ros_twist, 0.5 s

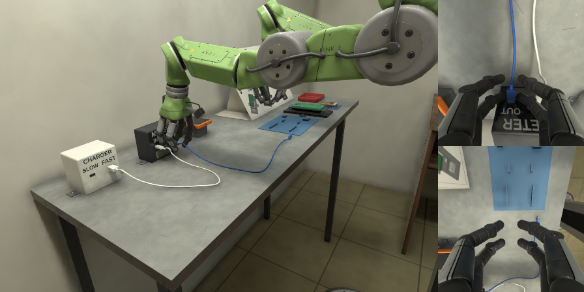R 465 -166 121, 0 0 -100, -100 2 0, 22, tips 18 -19 147, 18 19 146, -18 19 146, -18 -19 147. L 618 141 43, 21 -2 -98, 1 100 -2, 20, tips 19 18 146, 18 -18 146, -18 -18 146, -18 18 146. Base. Camera 59 685 343, 55 -74 -38, -82 -57 -5

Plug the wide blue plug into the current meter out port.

right_twist: {linear: {x: 0.000, y: 0.000, z: 0.000}, angular: {x: 0.00, y: 0.00, z: 0.00}}
right_gripper: {position: 0.022}
right_thumb: {thumb_x: 0.000, thumb_y: 0.000, thumb_z: 0.000}
right_index: {index_x: 0.000, index_y: 0.000, index_z: 0.000}
right_middle: {middle_x: 0.000, middle_y: 0.000, middle_z: 0.000}
right_ring: {ring_x: 0.000, ring_y: 0.000, ring_z: 0.000}
left_twist: {linear: {x: -0.045, y: 0.002, z: 0.004}, angular: {x: 0.00, y: 0.08, z: 0.00}}
left_gripper: {position: 0.023}
left_thumb: {thumb_x: 0.000, thumb_y: 0.000, thumb_z: 0.000}
left_index: {index_x: 0.000, index_y: 0.007, index_z: 0.000}
left_middle: {middle_x: 0.000, middle_y: 0.003, middle_z: -0.001}
left_ring: {ring_x: 0.000, ring_y: -0.003, ring_z: -0.001}
cmd_vel: {linear: {x: 0.000, y: 0.000}, angular: {z: 0.000}}
